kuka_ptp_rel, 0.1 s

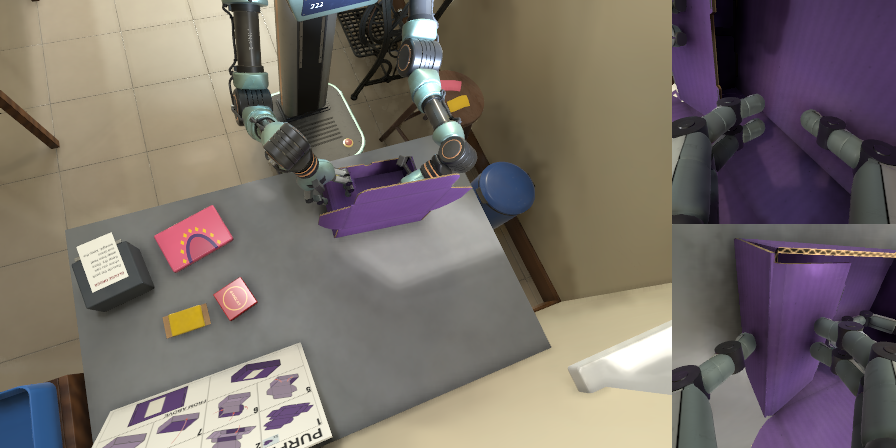R joints 35 14 97 43 -113 -68, 580 -210 69, 24 44 -87, 1 89 46, 47, tips 0 -33 146, 12 33 147, -12 30 147. L joints 53 -18 47 34 -87 -72, 648 -102 31, 5 -72 -69, -2 69 -72, 30, tips 0 23 144, 12 -24 146, -12 -24 146. Torso joints 547. Base. Camera 881 -438 895, -26 23 -94, 40 91 11

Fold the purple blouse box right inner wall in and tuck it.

R: PTP_REL {A1 -0.35, A2 -1.49, A3 1.03, A4 -3.98, A5 -0.21, A6 -4.17}
R: GRIP(48.2)
L: GRIP(63.6)
